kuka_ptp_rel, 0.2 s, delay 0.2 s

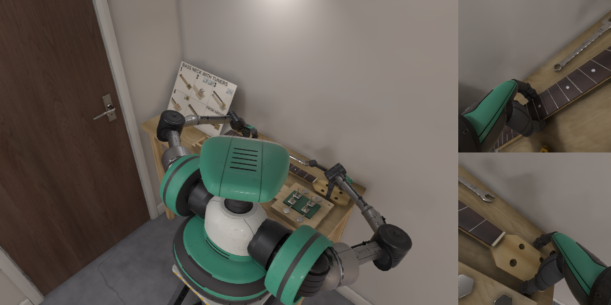R joints 83 31 -86 89 44 -69 66, 603 -66 883, 0 0 -100, 100 0 0, 88, tips 15 -5 124, 23 98 126, 6 98 125, -10 40 66, -22 39 60. L joints 110 64 -123 82 85 -36 23, 603 410 884, -1 1 -100, -100 1 1, 46, tips 15 -16 124, 24 -77 125, 6 -77 125, -10 -43 56, -22 -41 51. Torso joints 249. Base. Camera -373 -349 1890, 56 51 -65, 67 -74 0

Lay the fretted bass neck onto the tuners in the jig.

R: PTP_REL {A1 -0.13, A2 -0.07, A3 -0.04, A4 -0.12, A5 -0.12, A6 0.11, A7 0.04}
R: GRIP(87.7)
L: GRIP(31.4)
